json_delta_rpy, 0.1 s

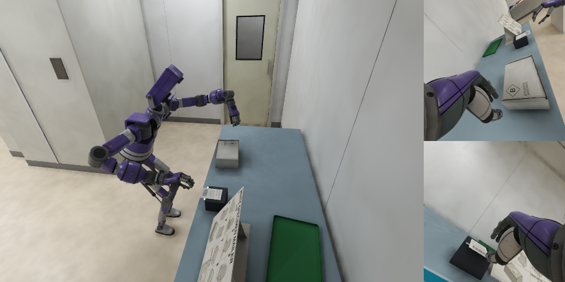R 417 -421 124, 79 0 -61, 61 0 79, 30, tips 15 24 124, 21 70 126, 4 69 125, -13 70 122. L 590 190 193, 3 -4 -100, -53 85 -5, 26, tips 15 -26 124, 21 -67 126, 4 -67 125, -13 -68 121. Base. Camera 738 -1290 995, -18 82 -54, 98 18 -4

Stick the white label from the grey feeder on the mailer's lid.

{"right": {"position": {"x": 1.4, "y": -0.1, "z": -7.1}}}
